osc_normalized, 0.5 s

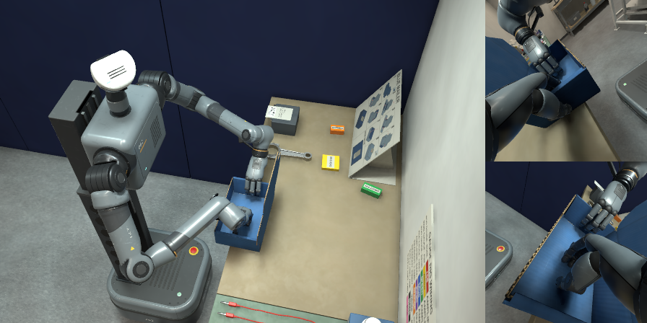R 433 -41 821, 0 -9 -100, 9 99 -9, 31, tips 17 23 123, 26 70 124, 6 71 124, -15 71 121. L 446 153 835, 1 -5 -100, 2 100 -5, 14, tips 17 -48 122, 26 -78 124, 6 -78 124, -15 -78 121. Base. Camera 709 -998 2406, -16 62 -77, 97 23 -2

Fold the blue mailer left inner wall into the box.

[0.000, 0.000, 0.000, 0.000, 0.000, 0.000, 0.27, 0.000, 0.000, 0.000, 0.000, 0.002, 0.006, 0.000, 0.000, 0.006, 0.000, 0.000, 0.000, 0.001, 0.007, 0.008, 0.000, 0.000, 0.000, 1.00, -0.002, -0.007, 0.003, 0.002, 0.013, -0.003, 0.000, 0.016, -0.005, 0.000, 0.000, 0.000, 0.000, 0.000, 0.000]
